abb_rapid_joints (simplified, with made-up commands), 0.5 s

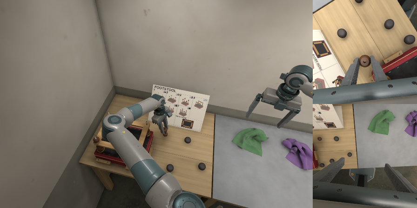R joints 113 9 -90 80 -68 97 -108, 603 32 516, 0 0 -100, 0 -100 0, 128. L joints 79 68 -98 86 -77 71 -88, 562 494 159, -4 -25 -97, -98 19 -1, 35. Torso joints 840. Base. Camera -44 301 1176, 59 25 -76, 42 -91 3
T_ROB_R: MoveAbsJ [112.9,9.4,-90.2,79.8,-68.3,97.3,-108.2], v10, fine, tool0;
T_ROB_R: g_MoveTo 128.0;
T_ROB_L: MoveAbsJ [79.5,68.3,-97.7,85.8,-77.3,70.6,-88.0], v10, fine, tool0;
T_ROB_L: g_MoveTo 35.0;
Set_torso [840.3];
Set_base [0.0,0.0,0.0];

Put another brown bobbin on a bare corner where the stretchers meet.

T_ROB_R: MoveAbsJ [113.0,9.4,-90.1,79.7,-68.3,97.4,-108.3], v10, fine, tool0;
T_ROB_L: MoveAbsJ [90.9,77.8,-97.5,87.8,-74.6,83.8,-93.0], v300, fine, tool0;
T_ROB_L: g_MoveTo 25.1;
Set_torso [838.9];
Set_base [0.0,-0.2,0.0];
